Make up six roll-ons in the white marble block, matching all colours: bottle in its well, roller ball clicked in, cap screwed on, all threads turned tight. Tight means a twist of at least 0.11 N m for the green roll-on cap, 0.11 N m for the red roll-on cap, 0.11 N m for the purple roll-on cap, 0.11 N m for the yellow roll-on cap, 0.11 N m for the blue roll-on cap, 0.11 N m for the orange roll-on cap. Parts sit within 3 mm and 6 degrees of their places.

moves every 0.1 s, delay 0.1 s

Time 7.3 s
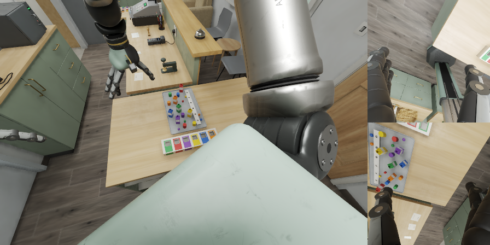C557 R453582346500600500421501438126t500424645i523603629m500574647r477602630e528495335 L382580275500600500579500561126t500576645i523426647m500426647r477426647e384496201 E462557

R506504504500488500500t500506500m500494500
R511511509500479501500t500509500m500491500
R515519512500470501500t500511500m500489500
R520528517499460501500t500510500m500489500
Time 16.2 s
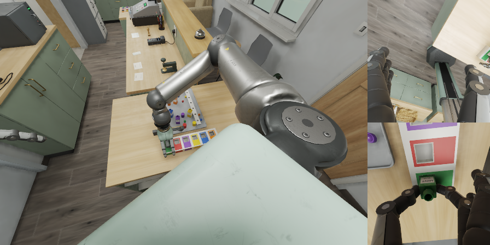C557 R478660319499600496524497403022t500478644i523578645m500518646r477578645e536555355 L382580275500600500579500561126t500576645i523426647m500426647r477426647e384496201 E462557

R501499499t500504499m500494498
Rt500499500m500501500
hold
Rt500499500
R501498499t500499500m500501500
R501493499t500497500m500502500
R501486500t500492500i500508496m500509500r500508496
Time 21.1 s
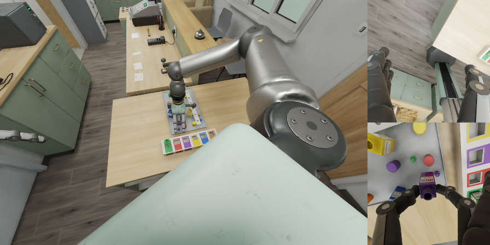C557 R496652351500600497508497400022t500478644i523594637m500518646r477596635e561548355 L382581275500600500579500561126t500576645i523426647m500426647r477426647e384496200 E462557

R521491443499490500500e510499497
R518496454499492499500i500494504r500496503e504501499
R513500467499494499500i500493504r500495503
R507503481499496500500
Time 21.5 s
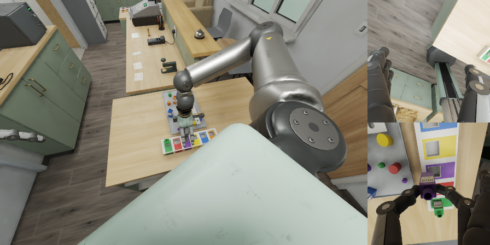C557 R504648330501600497522497403022t500478644i523587641m500518646r477590639e567546354 L382580275500600500579500561126t500576645i523426647m500426647r477426647e384496201 E462557

R503505492i500497502r500498501
R501503497i500497501r500498501
R501501498r500498501
Ri500499500
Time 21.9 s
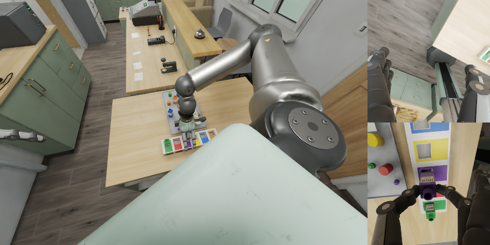C557 R505650326501600496525496403022t500478644i523581644m500518646r477586642e567547354 L382580275500600500579500561126t500576645i523426647m500426647r477426647e384496201 E462557

Ri500498501r500497501
hold
R499503500502500499500r500497501
R498507500503499498500r500496502
R499509500
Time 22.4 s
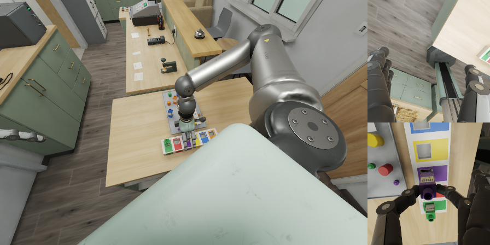C557 R505651327501600497524497403022t500478644i523579645m500518646r477582643e566548354 L382580275500600500579500561126t500576645i523426647m500426647r477426647e384496201 E462557

R500511499
R501513499
R502513499
R501511499
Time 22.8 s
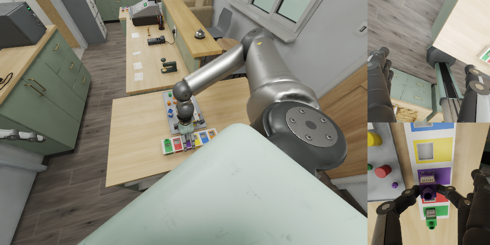C557 R505656327503600498525498403022t500478644i523578645m500518646r477579645e563551355 L382580275500600500579500561126t500576645i523426647m500426647r477426647e385496201 E462557

R500509500
R500505499
hold
hold
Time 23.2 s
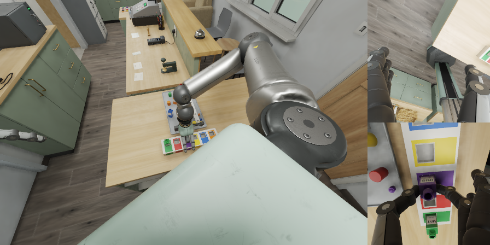C557 R505660327503600498525498403022t500478644i523578645m500518646r477579645e562553355 L382580275500600500579500561126t500576645i523426647m500426647r477426647e384496201 E462557

R501499499t500512496m500482494r500499500
Rt500504499m500494498
Rt500499500m500501500r500501500
R500499499r500501500
Rt500499500
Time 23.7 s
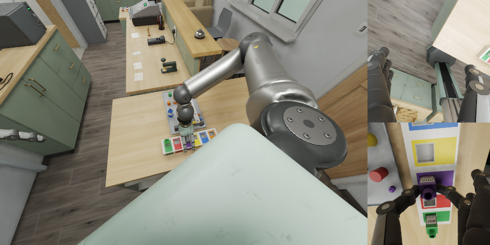C557 R505660327502600498525498403025t500477645i523578645m500519647r477579645e562553355 L382580275500600500579500561126t500576645i523426647m500426647r477426647e384496201 E462557

R500498499t500499500m500500499
R501493499t500497500m500502500
R501487500500501500500t500493500i500508496m500508500r500508496
R501478502500502500500t500492500i500514492m500509500r500513492e504486500
R502472508500503500500t500495500i500514492m500507500r500517489e507483498
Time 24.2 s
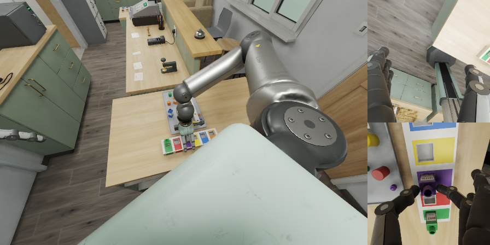C557 R505657327502600498525498403030t500474645i523579645m500522646r477580645e563552355 L382580275500600500579500561126t500576645i523426647m500426647r477426647e384496201 E462557

R504475523500509500500t500499500i500513491m500503500r500516489e518485496
R506481539500515500500i500512491r500512491
R508490548499518501500i500510492r500507494
R509499550499519501500r500503497
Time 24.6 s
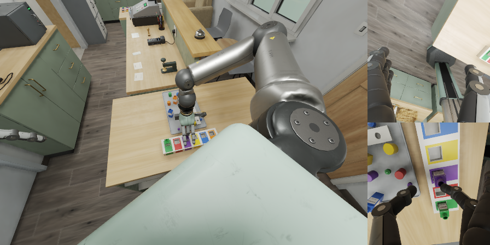C557 R506647337502600498511498401041t500470645i523595635m500528646r477599632e571545353 L382580275500600500579500561126t500576645i523426647m500426647r477426647e384496201 E462557

R509504551500519500500r500504496
R508506550500519500500r500504496
R508508550501519501500i500501499
R508510547501518501500r500504496e494503501
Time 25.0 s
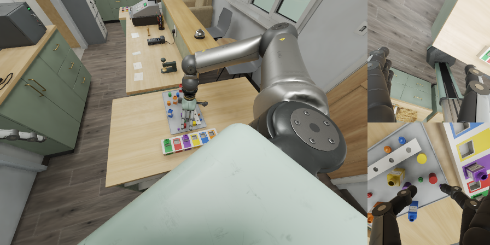C557 R509648359500600496482496402041t500470645i523602630m500528646r477599632e576546351 L382580275500600500579500561126t500576645i523426647m500426647r477426647e384496201 E462557

R506512535501513500500r500504496e489502503
R504514522501509500500r500504496
R503512509
R500506502
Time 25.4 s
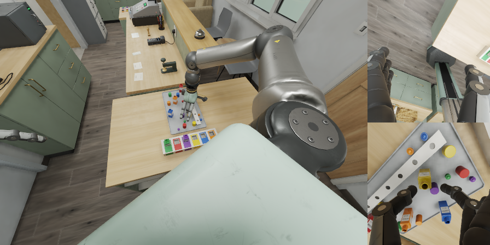C557 R512654376499600496462496408041t500470645i523602629m500528646r477599633e574548352 L382580275500600500579500561126t500576645i523426647m500426647r477426647e384496200 E462557

R500502499
Rr500504496
hold
hold
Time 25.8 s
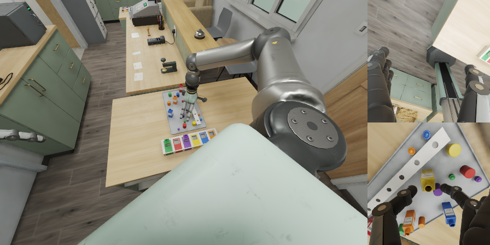C557 R512656377499600497461496408041t500470645i523602629m500528646r477598633e573549352 L382580275500600500579500561126t500576645i523426647m500426647r477426647e384496201 E462557

R499506499
R499512499r500504496
R499513499
R500511499
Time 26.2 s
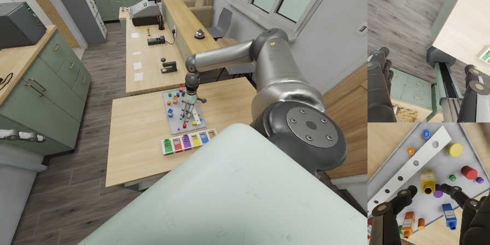C557 R512659377499600497461496408041t500470645i523602629m500528646r477598633e572550352 L382580275500600500579500561126t500576645i523426647m500426647r477426647e384496201 E462557

R500506499
Rr500504496
hold
hold
R501499499t500503500m500497500r500505496
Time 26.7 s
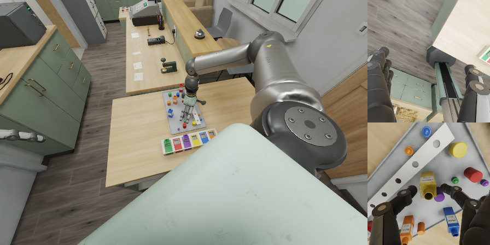C557 R512662377498600497461496408041t500470645i523602629m500528646r477598634e571552352 L382580275500600500579500561126t500576645i523426647m500426647r477426647e384496201 E462557

R501500499t500505500m500496500
Rm500496500
Rt500505500m500496500
Rt500505500m500496500
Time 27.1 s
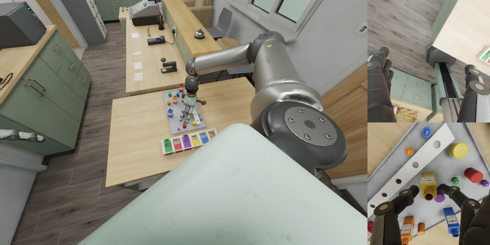C557 R512662377498600497461496408033t500474645i523602629m500525646r477601631e571552352 L382580275500600500579500561126t500576645i523426647m500426647r477426647e384496200 E462557

Rt500505500m500496500
Rt500505500m500496500
R500498499t500505500m500496500
R500494499t500502499m500497499
